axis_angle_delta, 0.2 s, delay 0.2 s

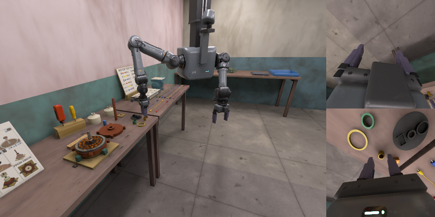R 139 -541 862, 0 0 -100, -98 -17 0, 39. L 462 -44 867, 0 0 -100, 7 -100 0, 94. Base. Camera 1278 -728 1374, -88 27 -38, 31 95 -3

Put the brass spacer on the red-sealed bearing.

right position: -0.3 0.1 -1.8
left position: 0.0 0.0 0.0
base: 0.0 0.0 0.0
